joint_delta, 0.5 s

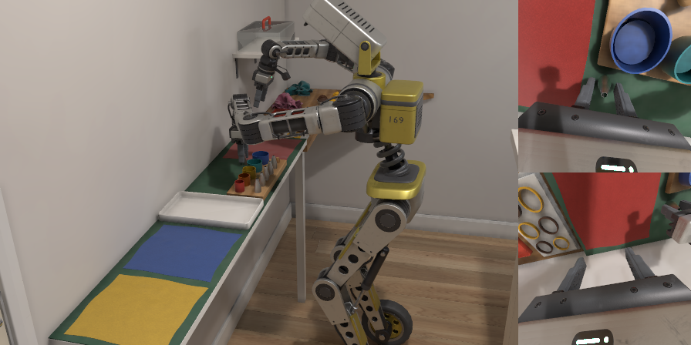R joints 101 45 -88 100 -93 88 -131, 504 -189 182, 26 2 -96, -10 100 0, 71. L joints 78 11 -83 73 77 -91 67, 493 12 29, 0 0 -100, -9 100 0, 36. Torso joints 385. Base. Camera -356 1864 856, 36 -84 -40, -93 -37 -4

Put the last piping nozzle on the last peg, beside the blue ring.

L488499495495490512497500
